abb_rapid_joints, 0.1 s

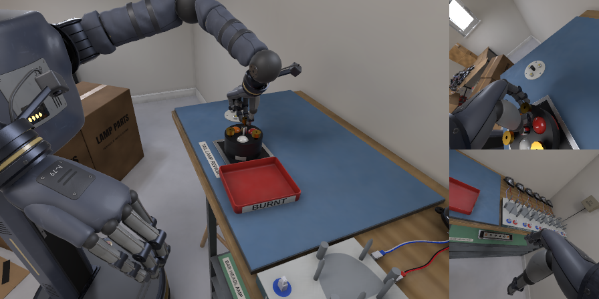R joints 69 70 -45 136 70 -95 58, 430 -262 208, 0 0 -100, 100 0 0, 96, tips 15 -12 123, 21 106 124, 4 106 125, -13 107 122, -28 104 102. L joints 108 27 -122 80 103 -107 168, 541 262 105, 1 0 -100, 55 -83 0, 17, tips 15 -31 124, 24 -62 125, 6 -63 125, -10 -43 56, -22 -42 51. Torso joints 692. Base. Camera 595 -430 497, -14 79 -59, 98 18 1
T_ROB_R: MoveAbsJ [68.8,69.7,-44.6,136.3,70.1,-95.0,58.1], vmax, fine, tool0;
T_ROB_R: g_MoveTo 96.0;
T_ROB_R: Set_thumb [15.0,-12.0,123.1];
T_ROB_R: Set_index [21.1,105.7,124.2];
T_ROB_R: Set_middle [4.0,106.3,125.3];
T_ROB_R: Set_ring [-12.5,106.7,121.6];
T_ROB_R: Set_little [-28.1,104.4,102.2];
T_ROB_L: MoveAbsJ [107.8,27.1,-121.5,79.6,102.8,-107.1,168.3], vmax, fine, tool0;
T_ROB_L: g_MoveTo 16.6;
T_ROB_L: Set_thumb [15.2,-30.5,123.5];
T_ROB_L: Set_index [23.6,-61.8,125.3];
T_ROB_L: Set_middle [6.5,-62.5,125.1];
T_ROB_L: Set_ring [-10.1,-42.7,56.0];
T_ROB_L: Set_little [-21.8,-41.7,51.0];
Set_torso [691.7];
Set_base [0.0,0.0,0.0];

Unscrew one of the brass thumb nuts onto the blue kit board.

T_ROB_R: MoveAbsJ [68.7,69.7,-44.6,136.2,70.2,-94.9,58.0], vmax, fine, tool0;
T_ROB_L: MoveAbsJ [107.7,27.1,-121.1,79.0,103.8,-107.6,168.8], vmax, fine, tool0;
T_ROB_L: g_MoveTo 2.1;
T_ROB_L: Set_thumb [17.1,-44.6,119.4];
T_ROB_L: Set_index [22.5,-55.4,123.2];
T_ROB_L: Set_middle [6.1,-55.1,122.2];
T_ROB_L: Set_ring [-10.2,-42.9,55.6];
T_ROB_L: Set_little [-21.1,-40.8,51.8];
